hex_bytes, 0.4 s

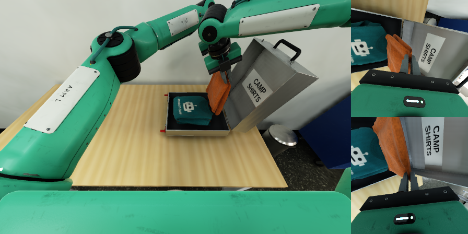R 210 268 421, 50 86 7, 86 -50 -2, 7. L 209 271 570, 50 86 -6, 87 -50 -1, 7. Base. Head 0 50. Camera 580, 0 77 64, 100 0 0

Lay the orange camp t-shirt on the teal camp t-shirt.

7FD7F4865800800800F2F8027F7866800800800F35800800800800800
